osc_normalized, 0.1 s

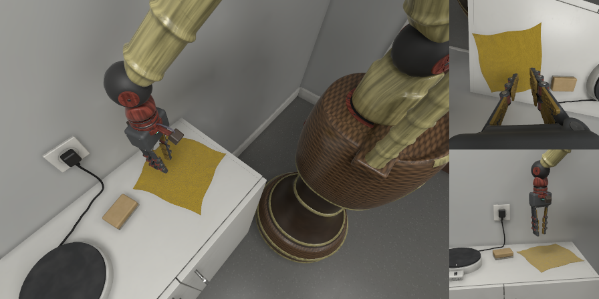R 414 515 139, 0 -1 -100, -28 96 -1, 28. Camera 67 654 703, 36 -42 -84, -76 -65 0

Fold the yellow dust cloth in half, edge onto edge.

[-0.059, 0.095, -0.086, 0.004, 0.002, 0.047, 0.58]
